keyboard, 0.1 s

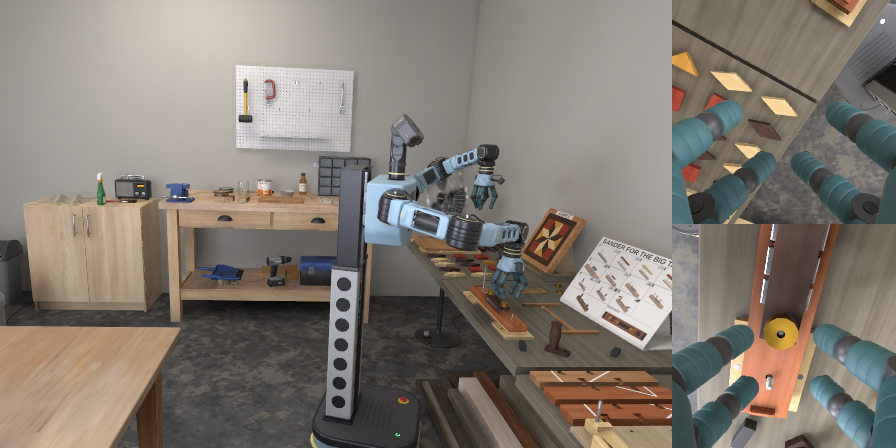R 616 550 1524, 0 100 0, 97 0 26, 34, tips 19 -25 131, 19 25 131, -19 25 131, -19 -25 131. L 627 313 1924, 0 100 -1, -84 0 -55, 48, tips 19 32 131, 19 -32 131, -19 -13 131, -19 12 131. Base. Camera 660, 1 21 98, 100 -4 0

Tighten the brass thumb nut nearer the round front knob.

R> s1 q1
